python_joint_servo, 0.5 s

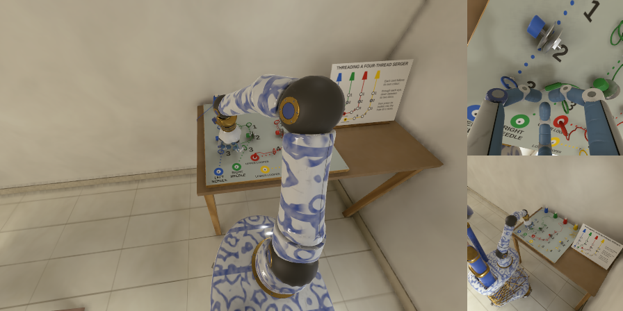R joints 8 25 29 106 -28 49 118, 521 89 810, 16 -12 -98, 13 -98 14, 13, tips 0 -14 133, 13 7 133, -13 7 133. Torso joints 367. Base. Head -6 51. Camera 15 142 1386, 62 -7 -78, -11 -99 0
arm.servo_j([0.135, 0.428, 0.509, 1.845, -0.490, 0.863, 2.068])
arm.gripper.move(0.013)
arm.move_thumb(0.000, -0.014, 0.133)
arm.move_index(0.013, 0.007, 0.133)
arm.move_middle(-0.013, 0.007, 0.133)
torso.move(0.367)
base.move(0.000, 0.000, 0.000)
head.move(-0.113, 0.897)

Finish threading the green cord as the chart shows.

arm.servo_j([0.090, 0.424, 0.436, 1.828, -0.398, 0.866, 2.359])
head.move(-0.111, 0.897)
